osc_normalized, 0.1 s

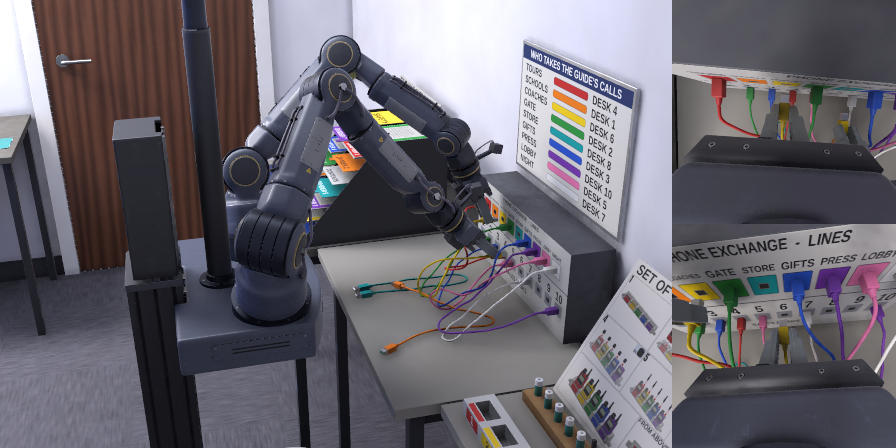R 585 -16 128, 74 1 -68, 0 -100 -1, 14. L 614 99 162, 39 -3 -92, -1 -100 3, 14. Base. Camera -92 -1559 938, 18 90 -40, 98 -21 -3

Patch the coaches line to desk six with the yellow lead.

[0.039, 0.003, -0.094, 0.000, 0.000, 0.000, 1.00, 0.000, 0.000, 0.000, 0.000, 0.000, 0.000, 1.00, 0.000, 0.000, 0.000]
